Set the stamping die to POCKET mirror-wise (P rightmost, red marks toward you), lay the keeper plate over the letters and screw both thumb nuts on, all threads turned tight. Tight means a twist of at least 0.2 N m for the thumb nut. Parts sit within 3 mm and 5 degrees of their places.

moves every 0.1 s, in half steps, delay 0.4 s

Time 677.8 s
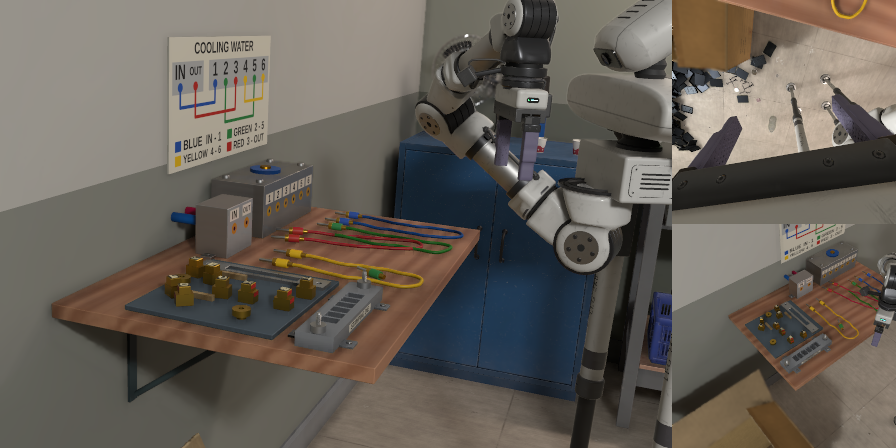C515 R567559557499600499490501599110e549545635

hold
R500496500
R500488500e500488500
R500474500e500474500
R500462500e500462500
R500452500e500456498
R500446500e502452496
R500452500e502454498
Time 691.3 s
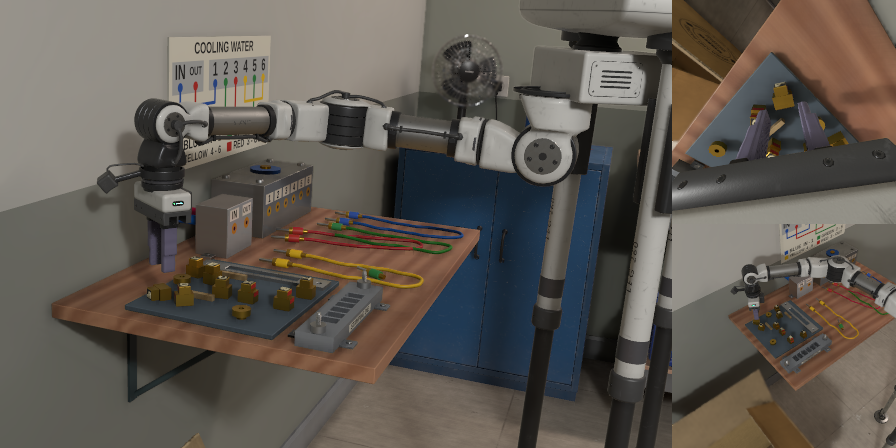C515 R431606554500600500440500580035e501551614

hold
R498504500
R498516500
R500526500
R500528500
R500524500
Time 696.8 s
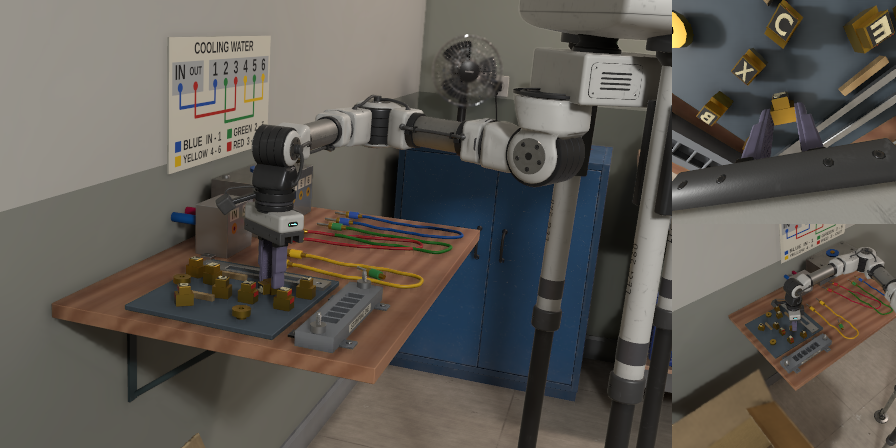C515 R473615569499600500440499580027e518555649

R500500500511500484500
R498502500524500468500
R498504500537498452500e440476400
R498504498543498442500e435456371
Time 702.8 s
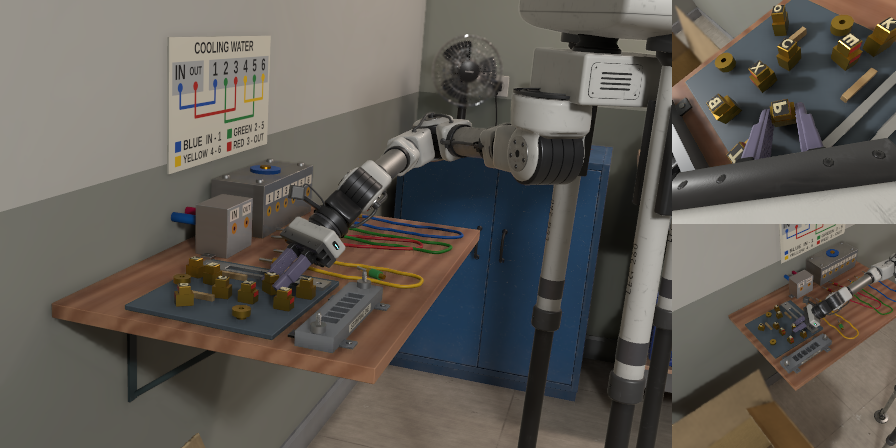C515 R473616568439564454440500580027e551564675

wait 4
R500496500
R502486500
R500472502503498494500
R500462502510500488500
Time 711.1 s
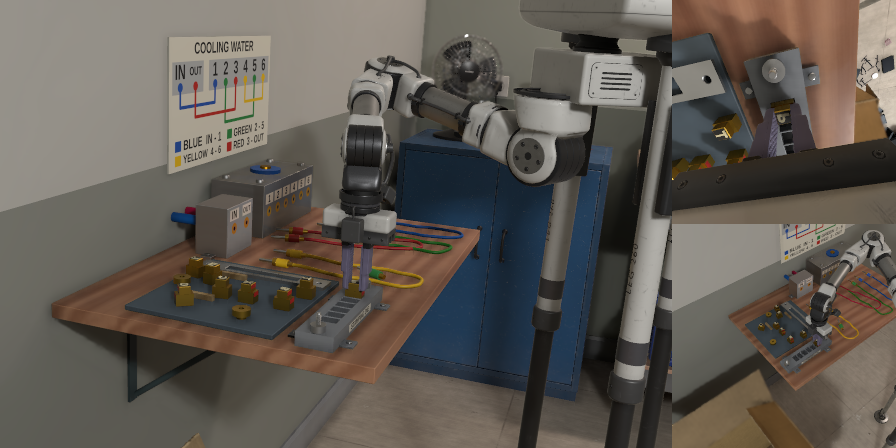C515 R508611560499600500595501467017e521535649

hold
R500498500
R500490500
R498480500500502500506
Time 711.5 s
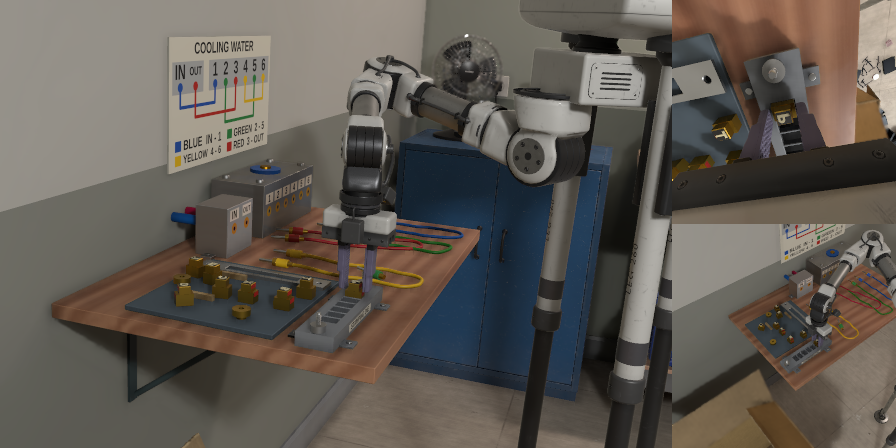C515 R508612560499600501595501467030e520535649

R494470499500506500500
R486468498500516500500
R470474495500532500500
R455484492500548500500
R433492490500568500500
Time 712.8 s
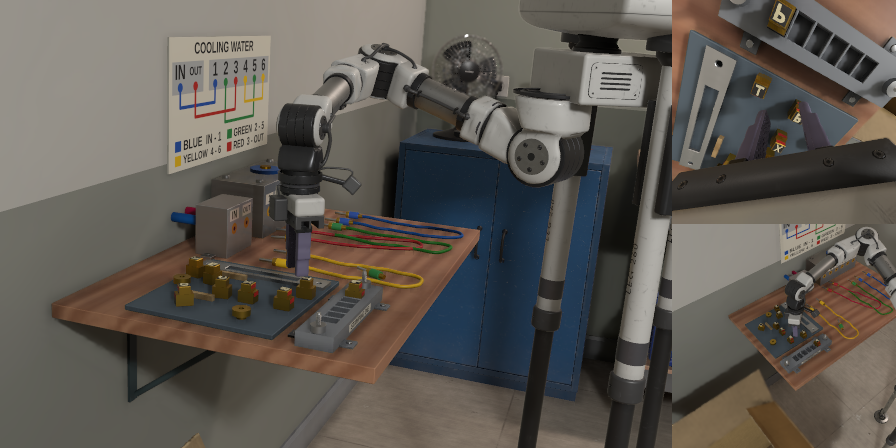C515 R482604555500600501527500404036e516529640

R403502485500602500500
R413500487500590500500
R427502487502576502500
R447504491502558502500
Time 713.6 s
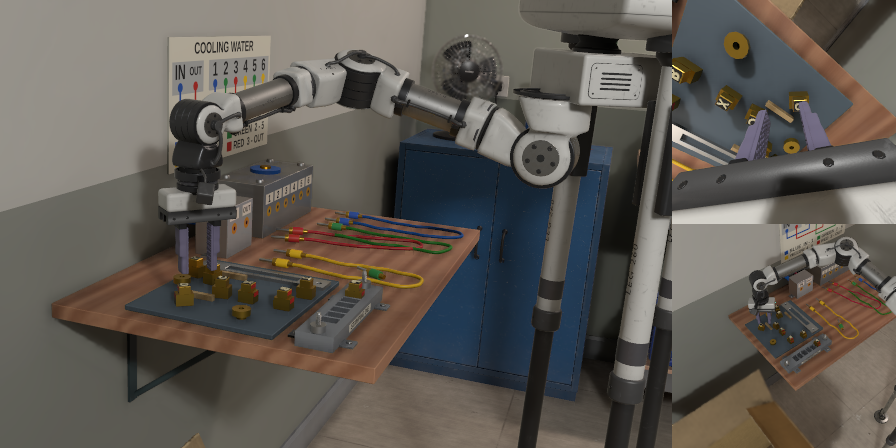C515 R445604549500600501411501454036e505531618

R500504500
R500502500
hold
hold
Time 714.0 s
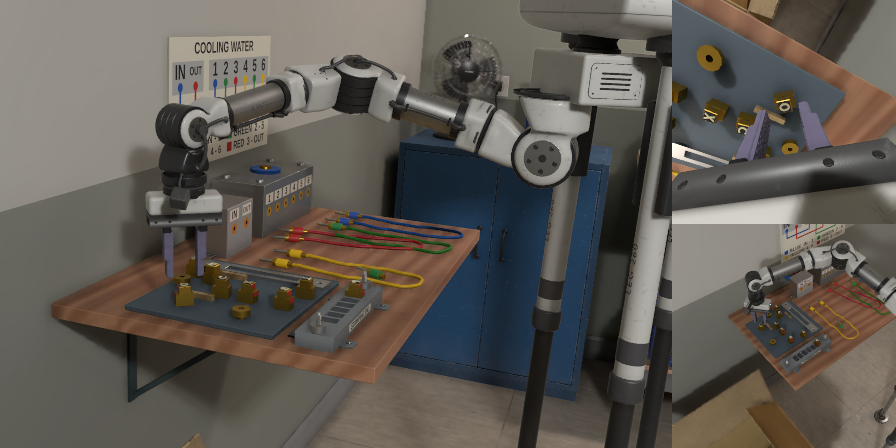C515 R441606548501600500406501466036e504533613

R500502500
R500512500
R500522500
R500526498500500502500
R500522498
R500516500
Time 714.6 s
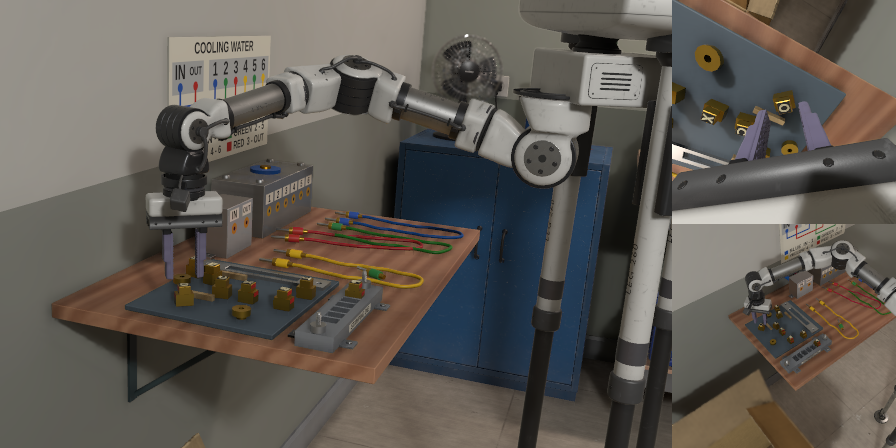C515 R441607548500600500406500466036e504534614

R500512502500500500477
R500506500
hold
hold
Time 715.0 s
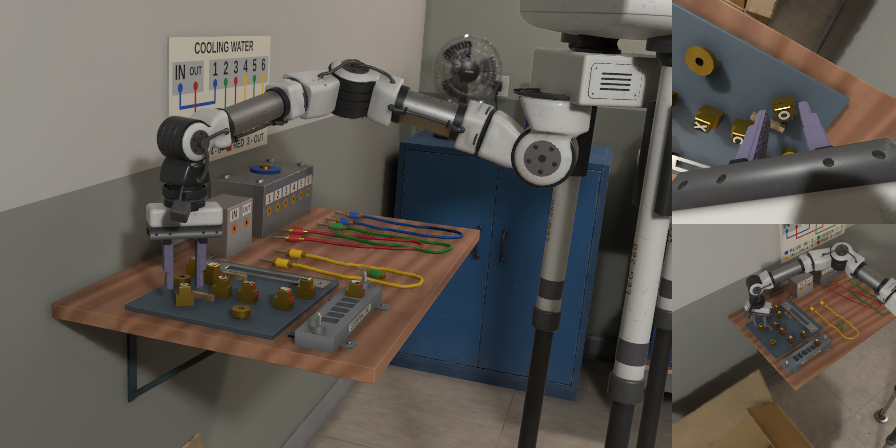C515 R441611548499600500406500466036e503536614

hold
hold
R500498500
R500486500500500500495
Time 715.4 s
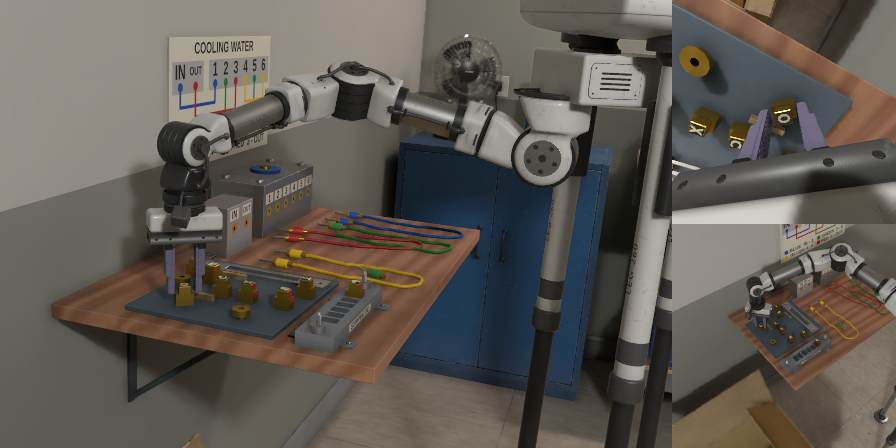C515 R441613548499600500406500466025e503536614

R500468500
R500450500
R502442500500498500500
R508452501500490500500
R520468501500480500500
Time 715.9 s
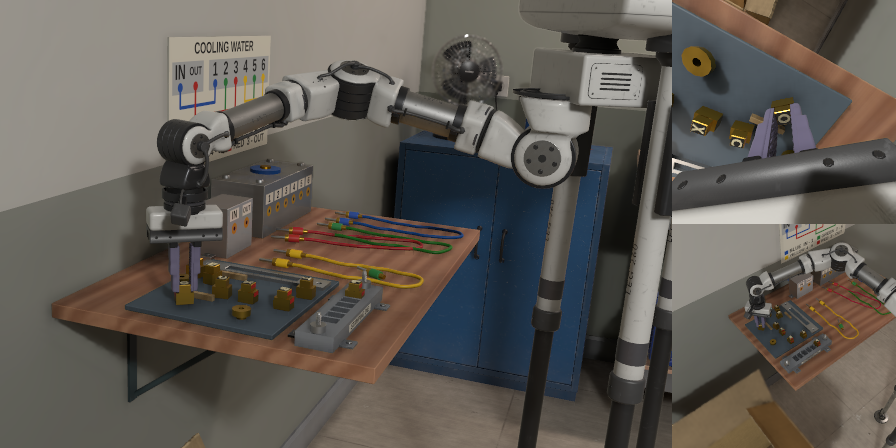C515 R441611548500600500406500466017e503536614

R538486503500460500500
R556494506500440500500
R576498507500420500500
R590498508500404498500
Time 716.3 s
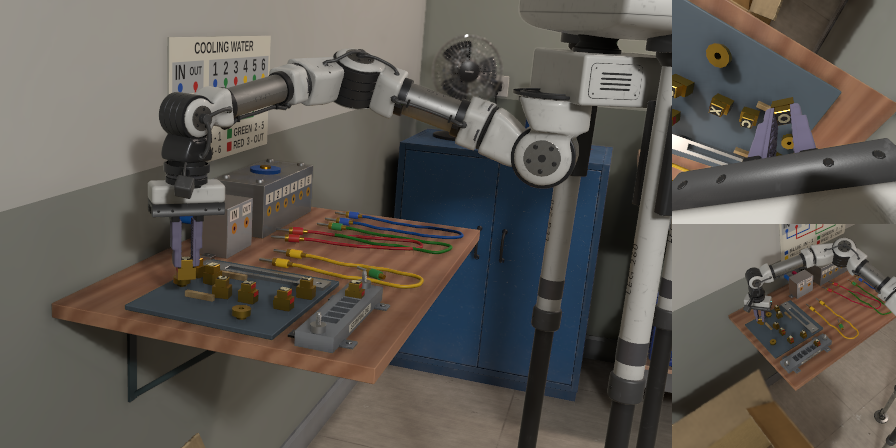C515 R442601548499600500408500462017e504531614

R598500507500396498500
R600500507500392498500
R602500508500390500500
R602498508500390500500
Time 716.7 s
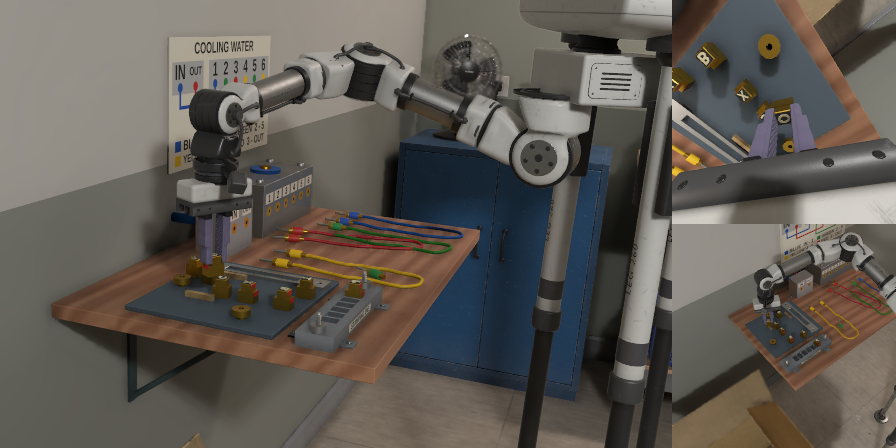C515 R455600549499600500434499425017e508528622

R602500508500390498500
R602500508500392498500
R598500507500396498500
R590498508500402498500
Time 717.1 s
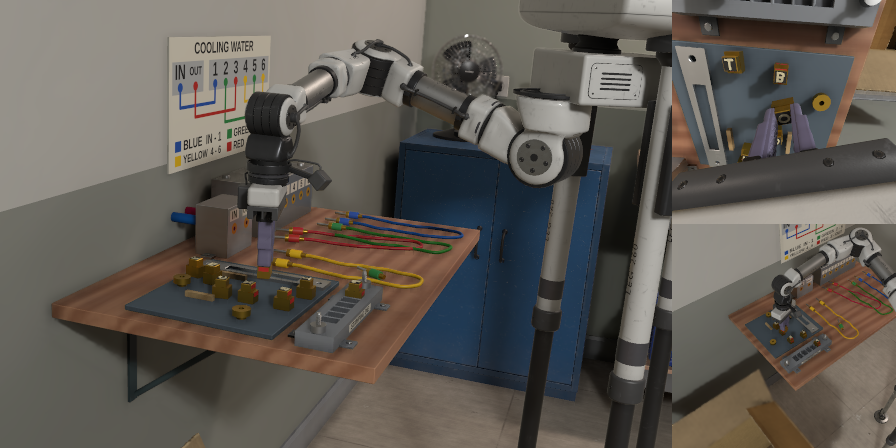C515 R475600551498600500505500400017e513527632

R574500505500418498500
R558502504500436498500
R538508503500458498500
R522514502498476500500
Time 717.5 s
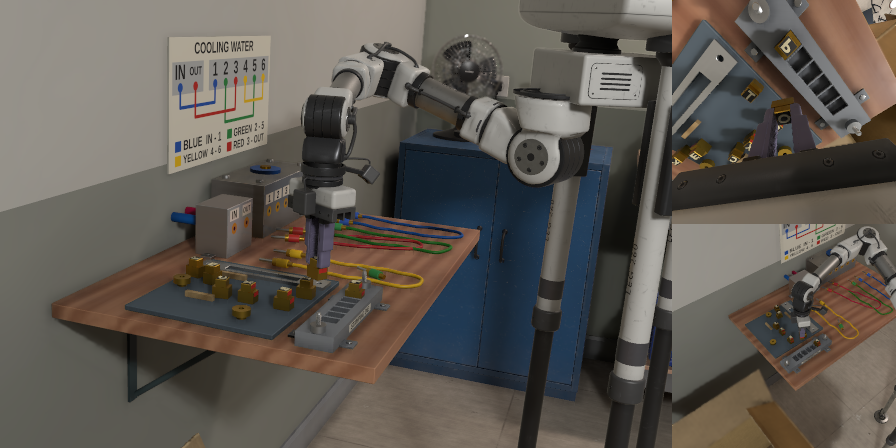C515 R495600553499600500572501431017e517528641

R510520500
R504522501500498500500
R500520500
R500514500
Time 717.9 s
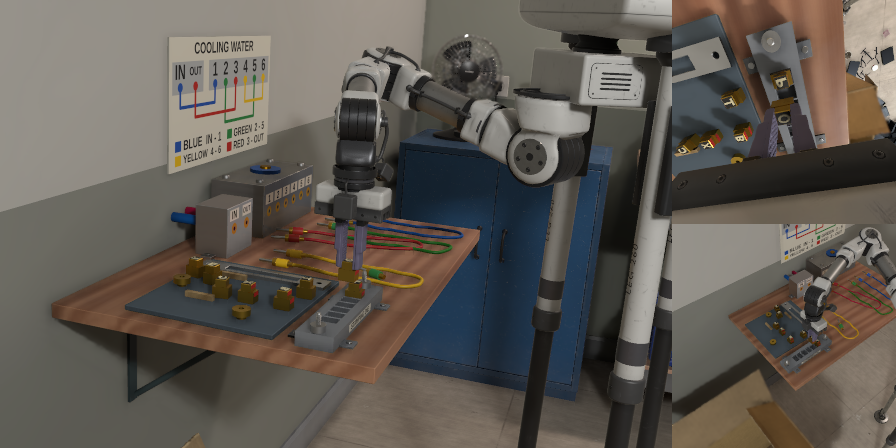C515 R506601554499600500594501465017e518531644

R500508500
hold
hold
hold
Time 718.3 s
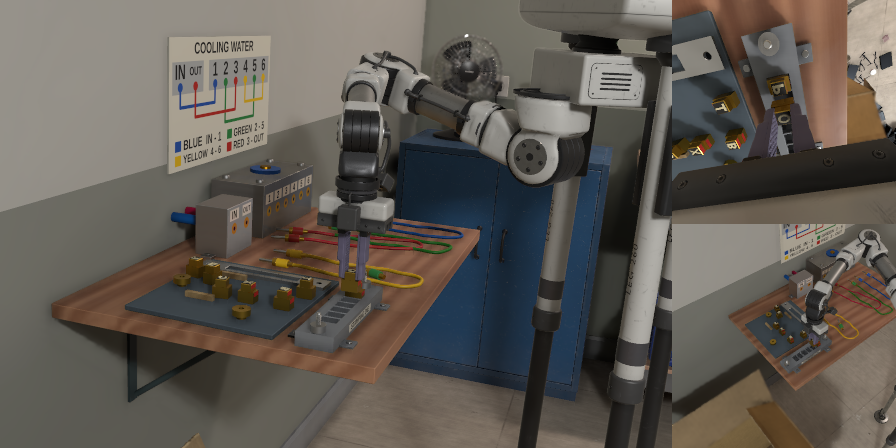C515 R507605554499600500594501467017e518533644

R500500500
R500506500
R500510502
R500512502
R500510502
R500510500
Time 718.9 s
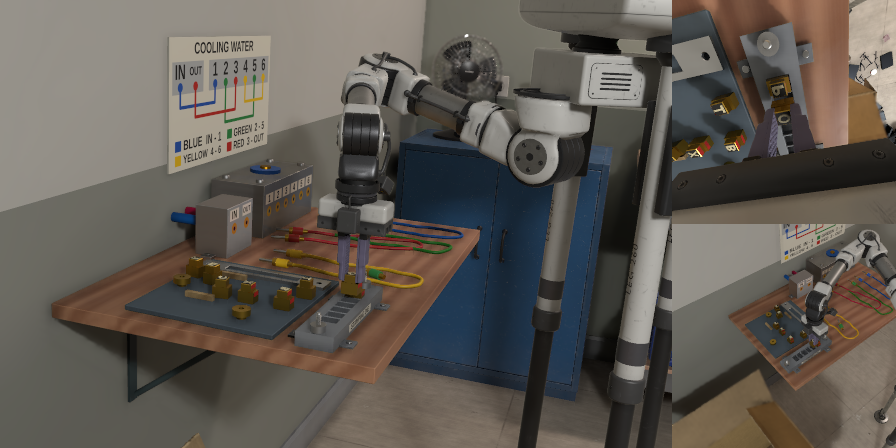C515 R507606554499600500594501467017e517533644

R500510500
R500512500
R502512500
R502510500
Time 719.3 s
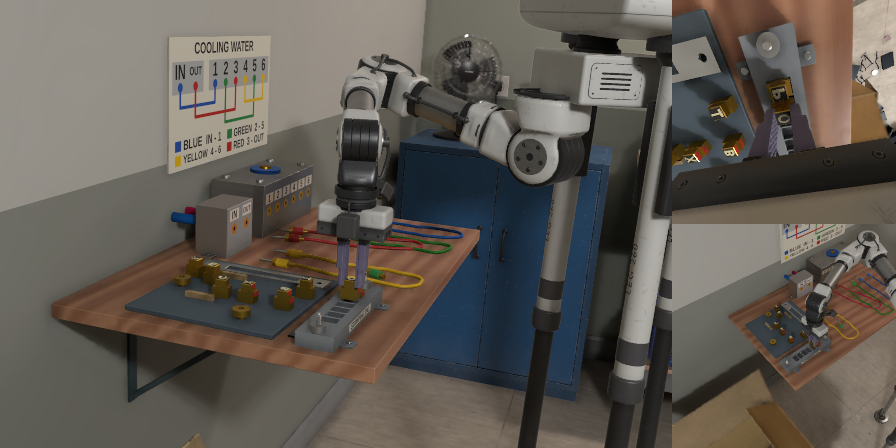C515 R507609554499600500594501467017e517534644

R500506500
hold
hold
R500502500500500498513
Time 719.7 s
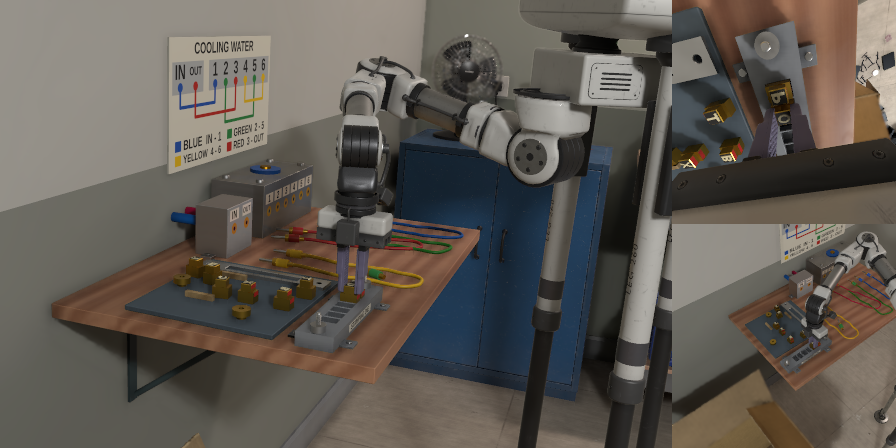C515 R507611554499600500594501467017e517536644

hold
hold
hold
hold
hold
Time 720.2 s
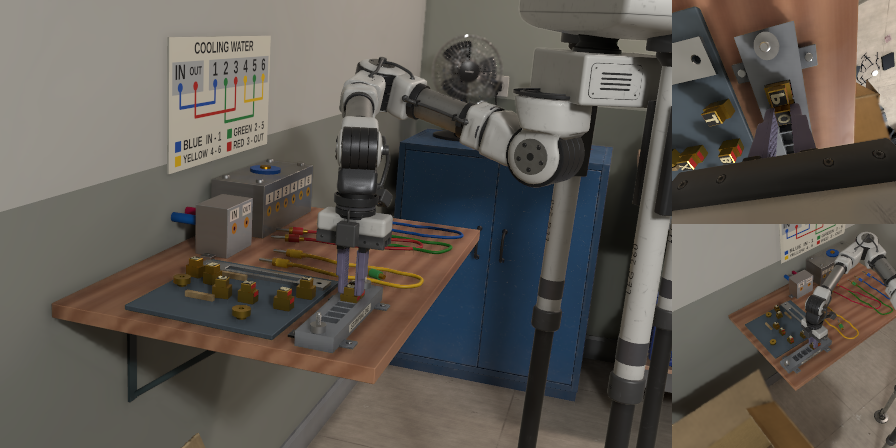C515 R507611554500600500594500467017e517536644

R500496500
R500488500
R498478500500502500506
R496468499500506500500
R490468500500514500500
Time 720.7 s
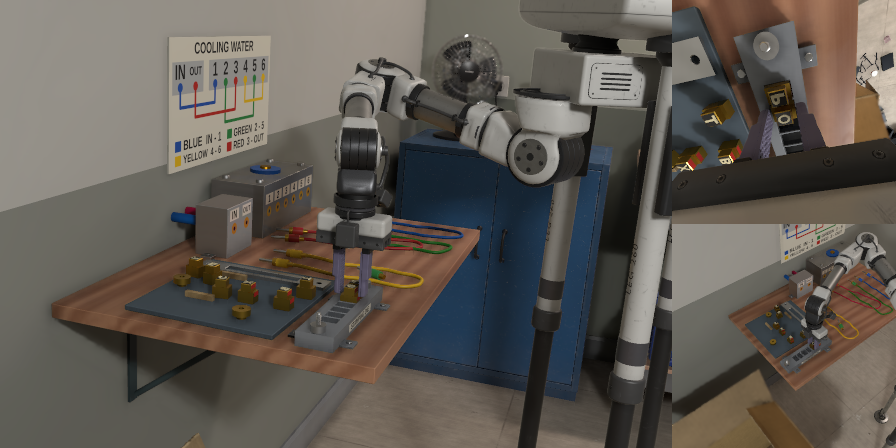C515 R507612554500600500594500467030e516536644

R483476503500526500500
R473486503500542500500e502492500
R463494504500562500500e500494498
R453500504500578500500e499490494
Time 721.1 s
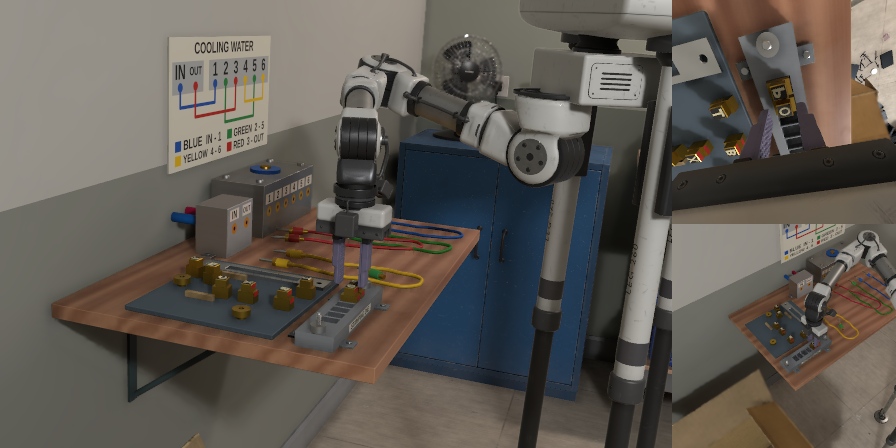C515 R506607554500600500593500464030e517534644

R444502506502592500500e498486489
R440500508502600500500e498484489
R436500507502606502500e496484485
R434498507502608502500
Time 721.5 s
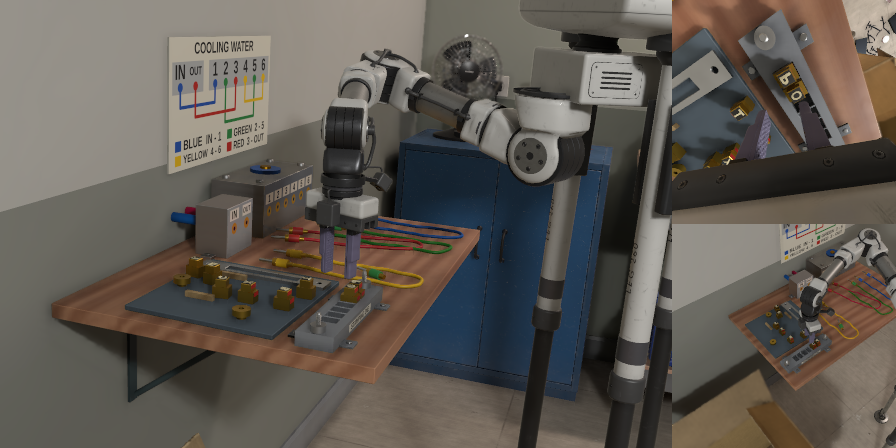C515 R500604555500600500576500435036e518532644

R434500507500608500500
R434500507500608500500e488514490
R436500507500608500500e484524489
R436500507502608502500e487508483
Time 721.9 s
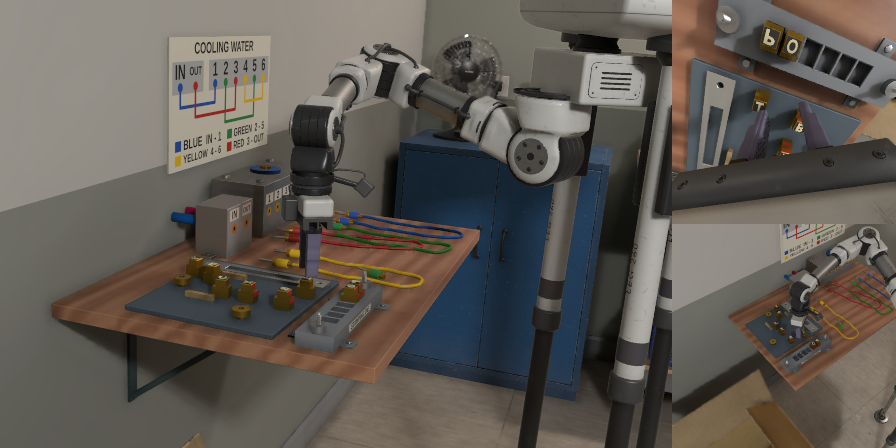C515 R487604556500600501515501401036e517529642

R436500507502610502500e490492478
R436500505502606500500
R440500508500600500500
R446500507500590500500
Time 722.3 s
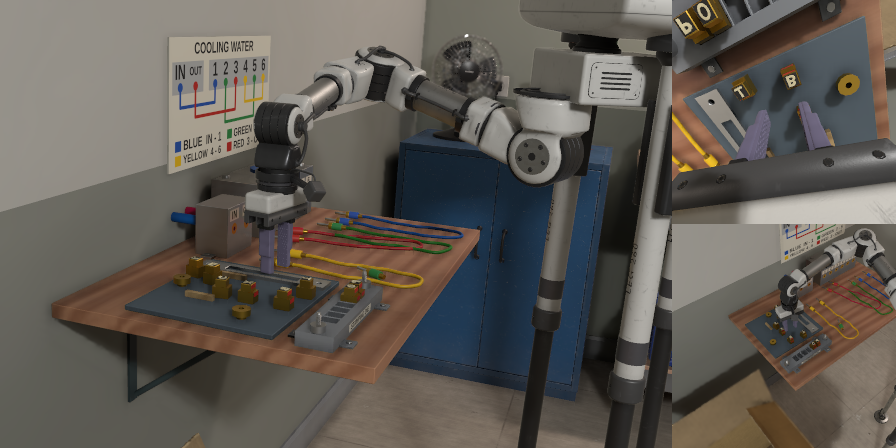C515 R474604557500600500442500419036e515530639

R455500504500576502500
R465502502502558502500
R475504502500540500500
R486506502500524500500
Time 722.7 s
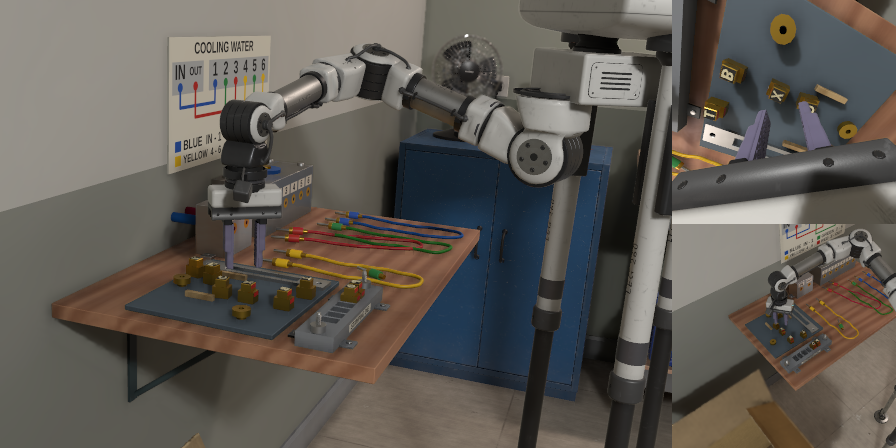C515 R463604558500600501405500470036e513529634

R493508503500512500500
R498508502
R500508500
R500506500
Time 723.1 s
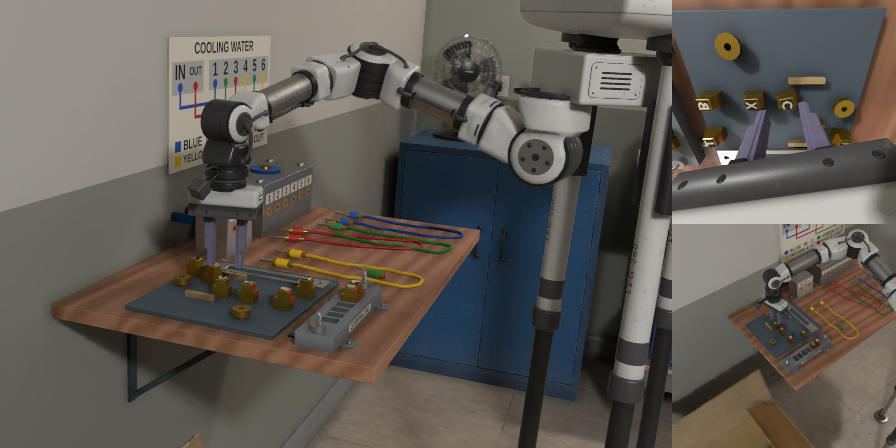C515 R455605559500600500401500516036e511528630

hold
hold
R500500500
hold
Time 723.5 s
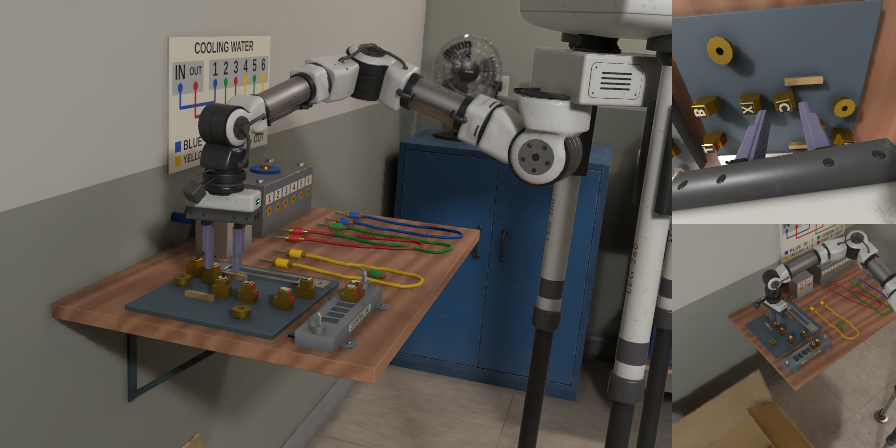C515 R454606559500600500402500519036e511529630

R500506500
R500516500
R500524498
R498524498
R498518500500500502500
R500514500
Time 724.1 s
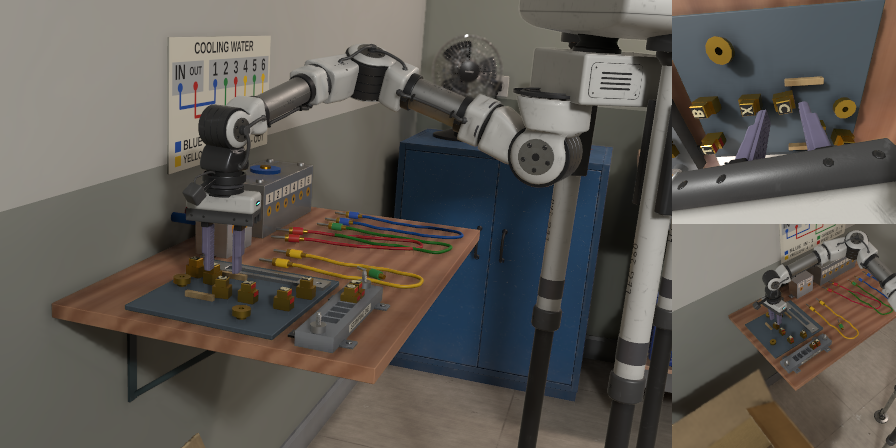C515 R454607559500600500402500519036e510529630

R500510500500500500477
hold
hold
hold
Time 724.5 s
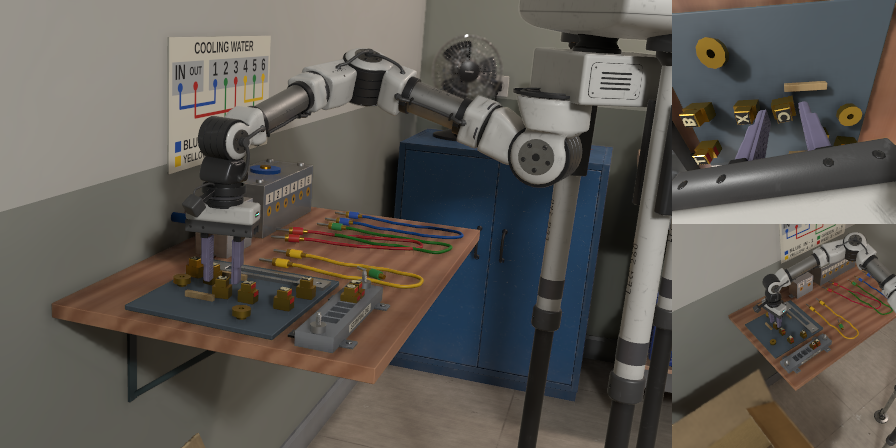C515 R454611559500600500402499519036e510531629

hold
hold
hold
hold
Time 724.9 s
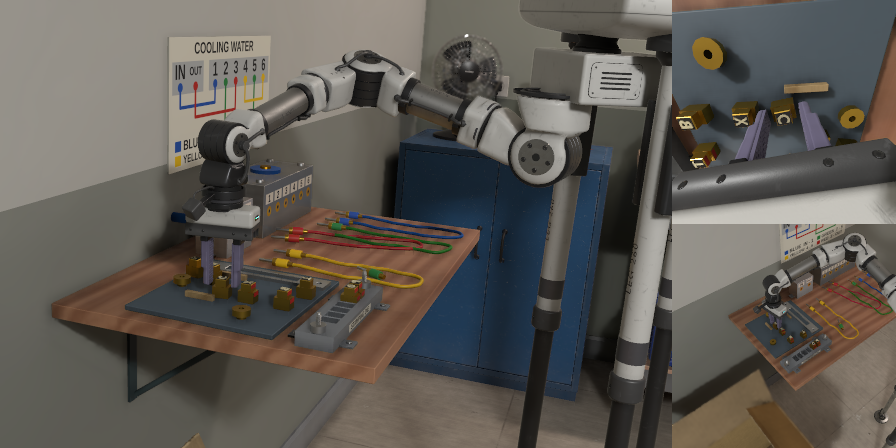C515 R454613559500600500402499519036e509532629

R500492500
R500480500500500500495
R500462500
R500446500
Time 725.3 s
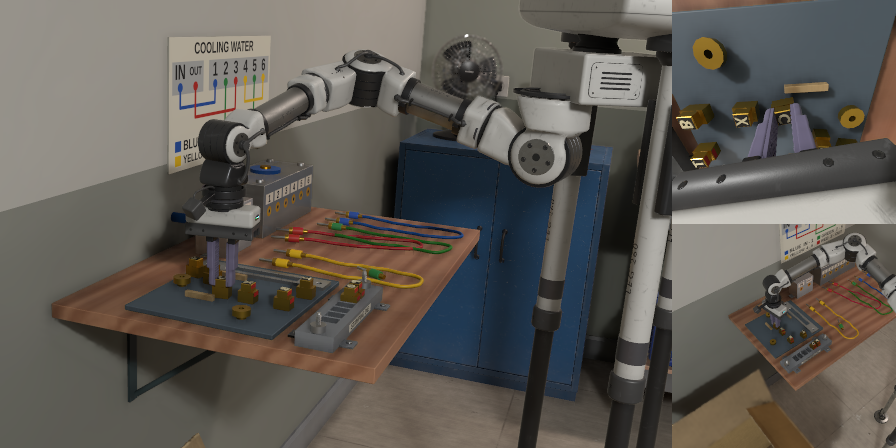C515 R454613559500600500402499519017e509532629

R502444500500496500500
R506458499500490500500
R513474498500480500500
R521488496500464500500
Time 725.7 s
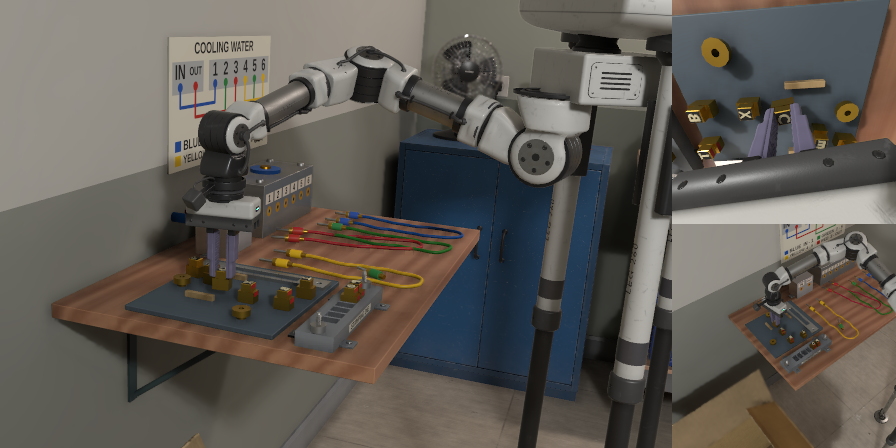C515 R454608559499600500402499519017e510530629

R532496491500444500500
R542500489500426500500
R553500489500412500500e506514523
R559500486500400500500
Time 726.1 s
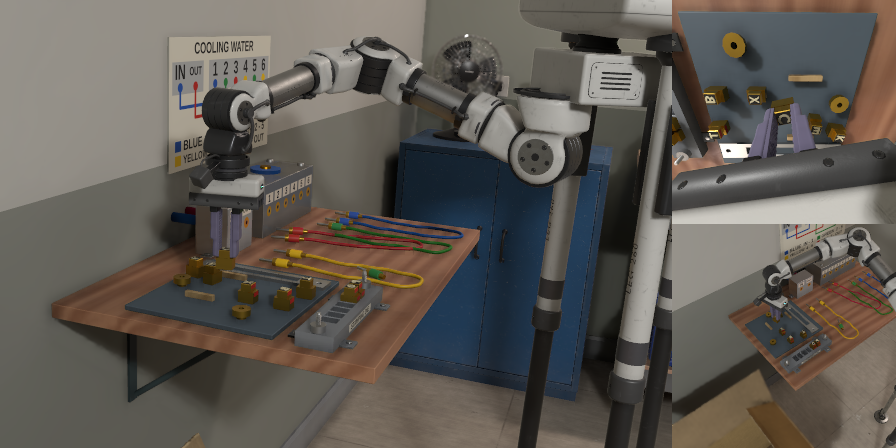C515 R455600559499600500401499512017e512526630

R564500485500394500500
R566500485500390498500
R564498485500390498500
R564500485498390500500
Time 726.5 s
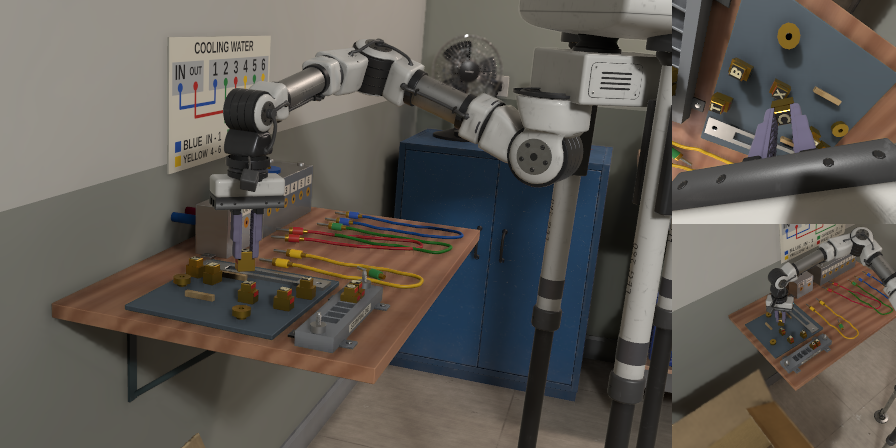C515 R465600557499600500410499456017e513527633

R566500485498390500500
R566500485500388500500
R564498485500390500500
R564500485500392498500
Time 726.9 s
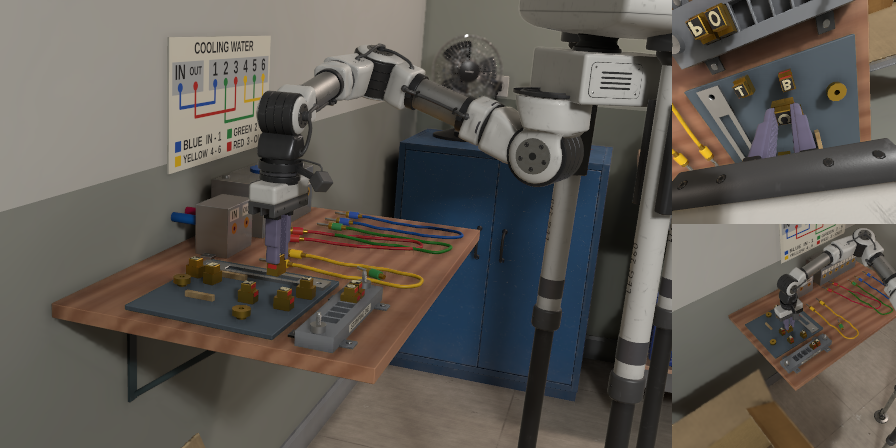C515 R478600554499600501467500406017e514529637

R559500488500396498500
R553500487500406500500
R544500489500422500500
R536500492500440500500
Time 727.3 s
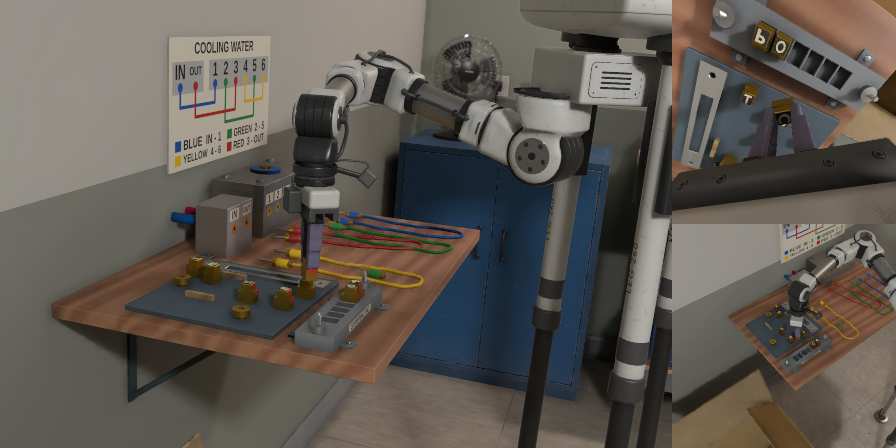C515 R491600551499600500543500410017e515532640

R525502494500456498500
R515510496498474498500
R509516497498488500500
R502522500500496500500
